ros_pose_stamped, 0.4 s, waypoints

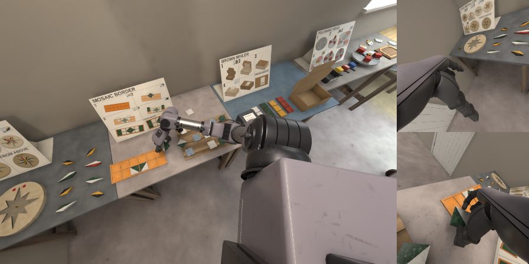R 440 -352 65, 0 1 -100, 53 85 1, 25, tips 15 19 109, 23 75 110, 5 44 64, -12 43 56, -28 40 51. L 563 267 289, 0 0 -100, -100 0 0, 72, tips 15 12 123, 26 -105 125, 5 -44 74, -11 -40 66, -27 -38 60. Base. Head -78 61. Camera 173 -64 848, 10 -47 -88, -98 -20 0
right_pose: {position: {x: 0.4402, y: -0.3519, z: 0.0650}, orientation: {x: -0.274, y: -0.962, z: -0.005, w: 0.002}}
right_gripper: {position: 0.0255}
right_thumb: {thumb_x: 0.0151, thumb_y: 0.0192, thumb_z: 0.1090}
right_index: {index_x: 0.0235, index_y: 0.0750, index_z: 0.1098}
right_middle: {middle_x: 0.0050, middle_y: 0.0444, middle_z: 0.0635}
right_ring: {ring_x: -0.0118, ring_y: 0.0430, ring_z: 0.0564}
right_little: {little_x: -0.0278, little_y: 0.0403, little_z: 0.0513}
left_pose: {position: {x: 0.5630, y: 0.2667, z: 0.2892}, orientation: {x: -0.707, y: 0.707, z: 0.000, w: 0.001}}
left_gripper: {position: 0.0716}
left_thumb: {thumb_x: 0.0150, thumb_y: 0.0123, thumb_z: 0.1230}
left_index: {index_x: 0.0259, index_y: -0.1052, index_z: 0.1245}
left_middle: {middle_x: 0.0050, middle_y: -0.0435, middle_z: 0.0743}
left_ring: {ring_x: -0.0113, ring_y: -0.0400, ring_z: 0.0661}
left_little: {little_x: -0.0270, little_y: -0.0376, little_z: 0.0600}
base: {forward: 0.0000, left: 0.0000, turn_left: 0.000}
head: {pan: -1.369, tilt: 1.067}

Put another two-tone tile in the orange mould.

right_pose: {position: {x: 0.5670, y: -0.2678, z: 0.0627}, orientation: {x: -0.475, y: -0.880, z: -0.003, w: -0.002}}
right_gripper: {position: 0.0102}
right_thumb: {thumb_x: 0.0169, thumb_y: 0.0303, thumb_z: 0.1058}
right_index: {index_x: 0.0225, index_y: 0.0641, index_z: 0.1057}
right_middle: {middle_x: 0.0050, middle_y: 0.0444, middle_z: 0.0634}
right_ring: {ring_x: -0.0116, ring_y: 0.0431, ring_z: 0.0563}
right_little: {little_x: -0.0276, little_y: 0.0404, little_z: 0.0512}
left_pose: {position: {x: 0.5628, y: 0.2664, z: 0.2890}, orientation: {x: -0.707, y: 0.707, z: 0.000, w: 0.000}}
left_thumb: {thumb_x: 0.0150, thumb_y: 0.0120, thumb_z: 0.1231}
left_index: {index_x: 0.0259, index_y: -0.1044, index_z: 0.1244}
left_middle: {middle_x: 0.0050, middle_y: -0.0438, middle_z: 0.0746}
left_ring: {ring_x: -0.0112, ring_y: -0.0402, ring_z: 0.0665}
left_little: {little_x: -0.0267, little_y: -0.0377, little_z: 0.0599}
base: {forward: 0.0001, left: 0.0001, turn_left: 0.000}
head: {pan: -1.367, tilt: 1.067}
